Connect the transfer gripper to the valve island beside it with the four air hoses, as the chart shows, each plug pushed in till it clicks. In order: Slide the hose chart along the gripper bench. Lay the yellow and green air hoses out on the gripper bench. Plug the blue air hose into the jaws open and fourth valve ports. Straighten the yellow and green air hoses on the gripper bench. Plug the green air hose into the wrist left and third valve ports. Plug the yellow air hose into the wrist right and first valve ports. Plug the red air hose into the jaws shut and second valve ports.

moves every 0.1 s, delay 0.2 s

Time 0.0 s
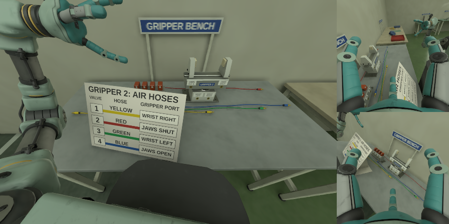C547 R596528283440507580580516558142t500418647i571541647m429541647e636593235 L466514338600507506509458410142t500582647i571459647m429459647e392575314

R499499499 L499499499
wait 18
R500496499 L500497498
R500491499e500492500 L500491498e501493500
R500482498e500484500 L500482499e501484500
R499473498e500475500 L499473499e501475501
R499466498e502468500 L499466499e501468502
R499466499e502467500 L499466498e501468502
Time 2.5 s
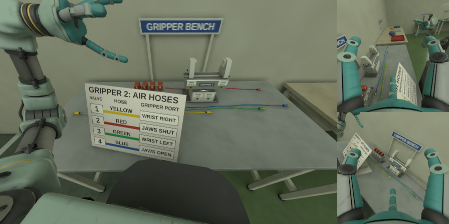C547 R596527283440507580580516558142t500418647i571541647m429541647e636593234 L466513338600507506509458410142t500582647i571459647m429459647e392574314

R499468499e501469500 L499468498e500469501
R499470499e500471500 L499470499e500471500
R499470499e500472500 L499470499e500472500
R499471499e499473500 L499471499e501472500
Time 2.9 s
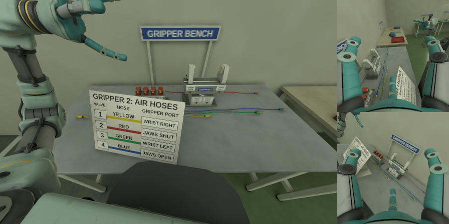C547 R596526283440507580580516558142t500418647i571541647m429541647e637591234 L466512338600507506509458410142t500582647i571459647m429459647e393573315

R499470499e499472501 L499470498e501472500
R500472499e498474501 L499472498e500473499
R500477499e496479501 L500477498e500478498
R500486499 L500486499
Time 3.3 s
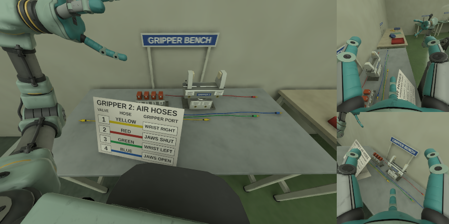C547 R596526283440507580580516558142t500418647i571541647m429541647e637591234 L466512338600507507509458410142t500582647i571459647m429459647e393573315

hold
hold
R499498498
hold
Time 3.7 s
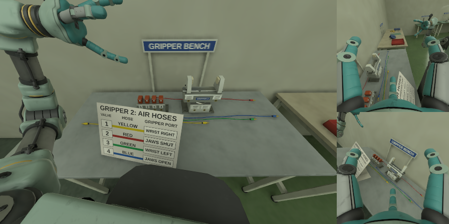C547 R596528284440507580580516558142t500418647i571541647m429541647e635594235 L466514338600507507509458410142t500582647i571459647m429459647e392575314

hold
hold
R499496499498500502500t500507500i494496500m506496500 L496498498499501499500t500492500i493504500m507504500
R500494499496499505500t500512500i490494500m510494500 L492499498497503498500t500488500i489506500m511506500
R500489499492498510500t500511500i490494500m510494500 L486500498494505497500t500489500i490506500m510506500
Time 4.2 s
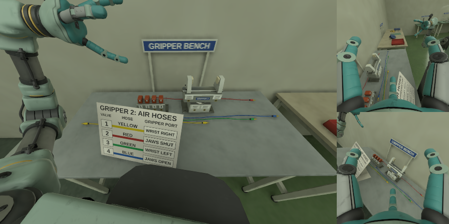C547 R596528283440507580580516558142t500418647i571541647m429541647e636593234 L466514338600507506509458410142t500582647i571459647m429459647e392575314

R501485498489497514500t500509499i491495499m509495499 L481501498491507496500t500491500i491505500m509505500
R501482498487497517500t500506500i491495500m509495500 L476501497489509495500t500494500i490506500m510506500
R501480497485496519500t500505500i490495500m510495500 L473500497488510494500t500495500i490506500m510506500
R501478497485496520500t500506500i490494500m510494500 L471499497487511493500t500495500i491505500m509505500
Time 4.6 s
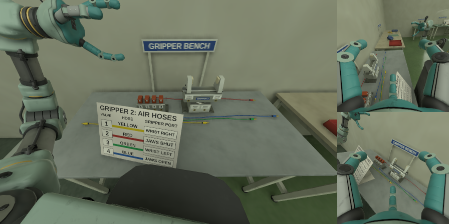C547 R596526283438507578577526558122t500431647i559534647m441534647e637590234 L463514338600505502504453412122t500569647i560466647m440466647e392576313

R500476497484496520500t500507500i490494500m510494500 L469498497487511492500t500493500i490506500m510506500
R500475498484496520500t500508500i490494500m510494500 L467496497487511491500t500492500i490506500m510506500
R499474498484495520500t500508500i490494499m510494499 L465495497487511490500t500492500i490506500m510506500
R498472499485495520500t500508500i490494496m510494496 L462492498487511489500t500492499i490506495m510506495
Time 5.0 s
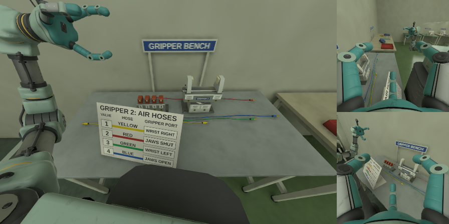C547 R597519283434507574566551554099t500438647i548528647m452528647e639584234 L454514337599497490490442419100t500562647i548472647m452472647e391578311

R496470499485494520500t500508500i490494492m510494492 L459491499486511488500t500492500i490506491m510506491
R495467500486494520500t500509500i488493487m512494487 L456489500486512486500t500491500i489506488m511506488
R494464500487493521500t500511497i490494490m510494490 L454487500485512485500t500489497i490506490m510506490
R493461501488492522500t500512492i491495493m509495493 L452485501485512484500t500488493i490505494m510505494e505505502
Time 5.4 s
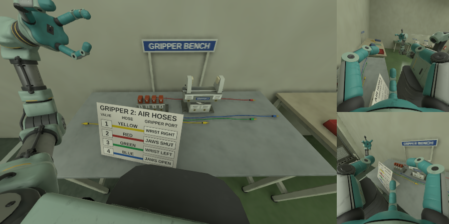C547 R596511282428505569550573546073t500448647i535520643m465520643e642577234 L442512336596483480474433431072t500552646i535480643m465480643e390581310

R491459502490492522500t500512489i491495498m509495498 L450483503484511483500t500488489i491505497m509505497
R491457504492491522500t500512489i494497499m505497499 L450481504484511483500t500488489i494503499m506503499
R490455505494491522500t500510493i495497500m505497500 L450480506484511482500t500490492i495503499m505503499
R491453506497491523500t500508497 L451477507484511482500t500492496
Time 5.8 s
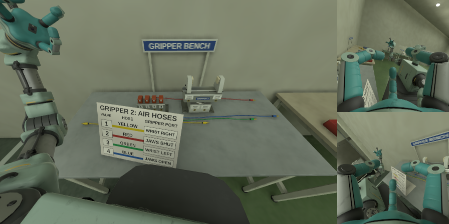C547 R594499283422497563527589538046t500463640i524514633m476514633e644569233 L427507336589463473454429447045t500538640i523486633m477486633e391582310

R492452507499491524500t500506499 L453476509484511482500t500494499
R495452509502492525500t500505500 L455473511485510483500t500495500
R497453511504493525500t500505500 L459471512485510483500t500495500
R501456514506495526500 L462469513485509484500t500501499i498501499m502501499
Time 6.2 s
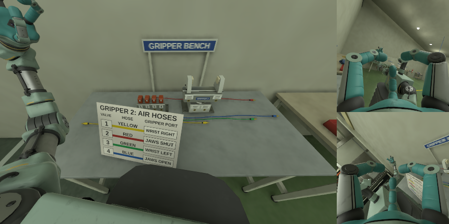C547 R591484285419481555501594533031t500473633i519511633m481511633e645561232 L411500339576441471435432466031t500527633i519489632m481489632e392582311

R504458515506497526500 L465467513485509484500t500500498i494504497m506504497
R507462517507499526500 L468465513486509484500t500499499i498501499m502501499
R510465518507500526500 L471463513487509484500t500494499i496503498m504503498
R513470519507502526500 L473461513487508484500t500498501i504498502m496498502
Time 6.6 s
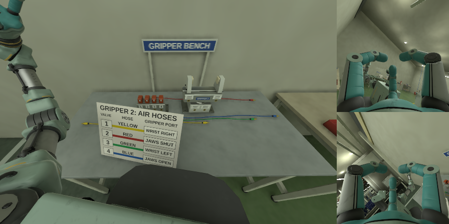C547 R591469289424457549473589536027t500478633i519511633m481511633e645558234 L398490343561425475421441485026t500524632i517490632m483490632e393579313

R516475521507503526500 L475460513487508484500
R519480522506505525500 L477458513488508483500
R520485523506507525500 L478457512488508483500
R523491525504509524500 L480456511489507483500
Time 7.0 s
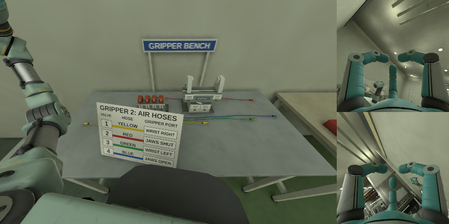C547 R595458296440435546450576542027t500478633i519511633m481511633e645558239 L388478348545412482411454500024t500521632i517490632m483490632e395574316

R524498526503511524500 L482455509489506483500
R527505527500513523500 L484456507490506483500
R528511528498515521500 L487457506490505483500
R530518529495516520500 L490460505490505483500
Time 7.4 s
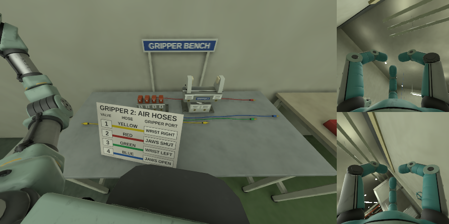C547 R603454304463419547436558550027t500478633i519511633m481511633e645558240 L381464352527404490405472513027t500522632i519489632m481489632e398569319

R529524530493517518500 L493463504490504484500
R529529531489518516500 L495466502491503485500
R526533530487518514500 L497469501492502486500
R524537529484518511500 L500472500492501487500
